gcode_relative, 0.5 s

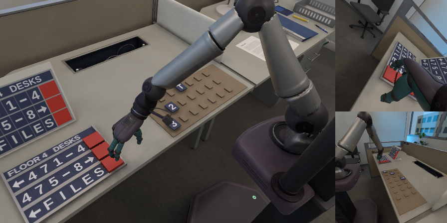R 322 468 76, 0 1 -100, -22 98 1, 85, tips 15 -2 124, 24 98 125, 6 99 126, -10 41 66, -22 39 60. Base. Camera -141 657 794, 56 -41 -72, -49 -86 10

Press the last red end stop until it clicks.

G91 G1 X-42.9 Y-43.9 Z71.5 A0.0 B0.0 C0.0 S83.3
